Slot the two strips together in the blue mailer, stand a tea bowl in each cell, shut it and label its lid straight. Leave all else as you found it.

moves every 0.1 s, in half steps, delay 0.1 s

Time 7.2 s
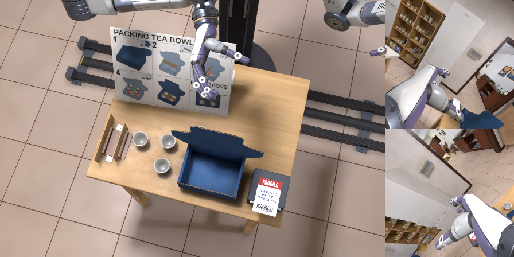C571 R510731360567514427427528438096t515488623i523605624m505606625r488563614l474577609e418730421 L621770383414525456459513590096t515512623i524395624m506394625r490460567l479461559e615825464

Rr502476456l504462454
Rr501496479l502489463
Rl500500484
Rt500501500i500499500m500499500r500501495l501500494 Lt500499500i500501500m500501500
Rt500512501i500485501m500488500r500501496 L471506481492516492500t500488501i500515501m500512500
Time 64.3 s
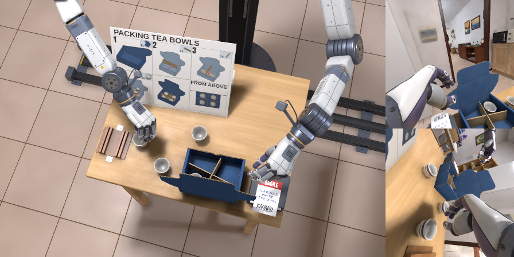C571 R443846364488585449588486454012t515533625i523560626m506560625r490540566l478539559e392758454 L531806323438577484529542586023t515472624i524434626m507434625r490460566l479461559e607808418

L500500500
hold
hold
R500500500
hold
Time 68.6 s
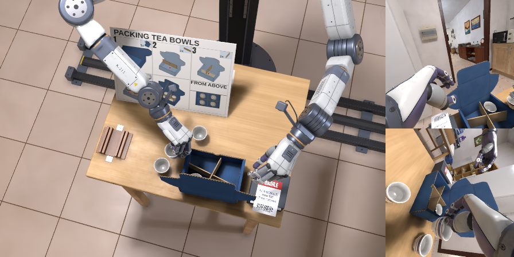C571 R476836345488585449588485454000t515542624i523553625m506554625r490541556l478542551e409756428 L531806323438577484529542586023t515472624i524434626m507434625r490460566l479461559e607807418

R593492427
R592510418
R591520416
R591526414
R573520432
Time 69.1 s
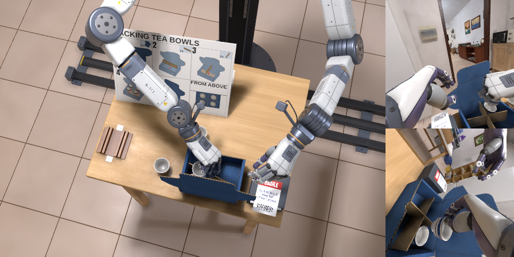C571 R498834327488586450588485454000t515542624i523553625m506553625r490543556l478542551e431755411 L531806323438577484529542586023t515472624i524434626m507434625r490460566l479461559e607807418

R541510462
hold
hold
hold
hold
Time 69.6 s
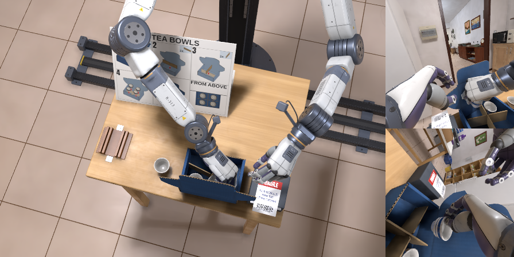C571 R508837318488585449588485454000t515542624i523553625m506553625r490543556l478542551e445756405 L531806323438577484529542586023t515472624i524434626m507434625r490460566l479461559e607807418

hold
R504500499
hold
hold
hold
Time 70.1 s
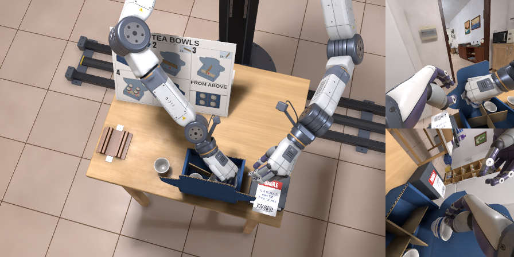C571 R508837318488585449588485454000t515542624i523553625m506553625r490543556l478542551e446756405 L531806323438577484529542586023t515472624i524434626m507434625r490460566l479461559e607807418

hold
R500528500
R500556500
R500576500
R498572498
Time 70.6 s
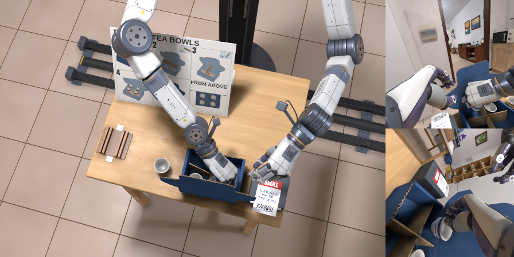C571 R508843318488585449588485454000t515542624i523553625m506553625r490543556l478542551e447760405 L531806323438577484529542586023t515472624i524434626m507434625r490460566l479461559e607807418

R498564500
R500554500
R500542500
R500536500
R500522500
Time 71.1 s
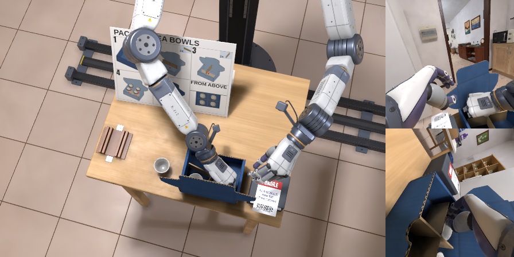C571 R508857318488585449588485454000t515542624i523553625m506553625r490543556l478542551e451772407 L531806323438577484529542586023t515472624i524434626m507434625r490460566l479461559e607807418

hold
hold
hold
Rt501510497i499495498m500495498
Rt501500500i500499500m500499500
